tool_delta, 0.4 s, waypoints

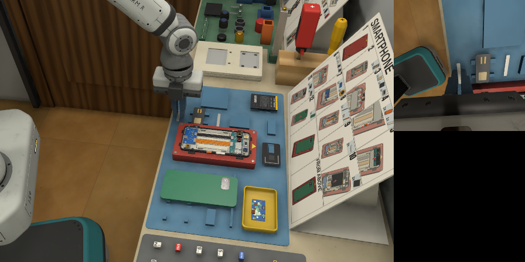R -32 659 693, 0 100 0, 99 0 -13, 6. Base. Camera 681, 1 72 69, 100 -2 0

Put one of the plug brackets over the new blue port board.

R494505482500500500499 B500500500
